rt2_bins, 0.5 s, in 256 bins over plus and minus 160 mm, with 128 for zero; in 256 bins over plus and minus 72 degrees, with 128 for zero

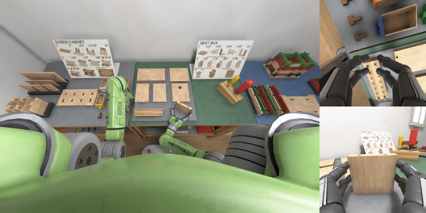R 402 -166 82, 87 -50 1, -50 -87 -1, 102, tips 18 -60 147, 18 58 147, -18 59 147, -18 -59 147. L 405 211 108, 0 1 -100, 96 -28 0, 17, tips 18 17 147, 18 -16 147, -18 -16 147, -18 16 147. Base. Head 0 65. Camera 92 0 787, 42 0 -91, 0 -100 0

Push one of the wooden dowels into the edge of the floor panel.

0 128 128 128 128 128 128 79 128 128 128 128 128 128 128 128 128 128 128 128 112 91 122 128 128 88 219 128 128 128 128 128 128 128 128 128 128 128 128 128 128 128 128 128
